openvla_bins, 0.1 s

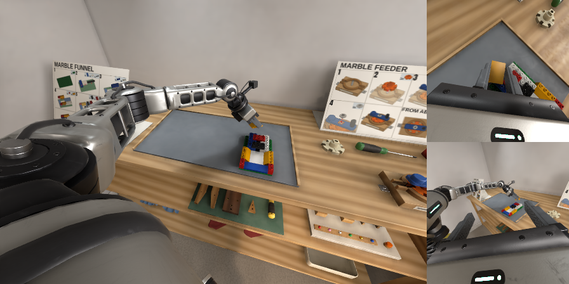R 380 70 78, -60 -44 67, 80 -40 45, 110. L 174 -81 647, 64 42 65, 33 61 -72, 31. Base. Head 43 40. Camera 1238, 0 -76 -64

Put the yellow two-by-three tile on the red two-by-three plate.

128 128 128 128 128 128 255 130 134 121 128 152 148 49 128 128 128 128 128
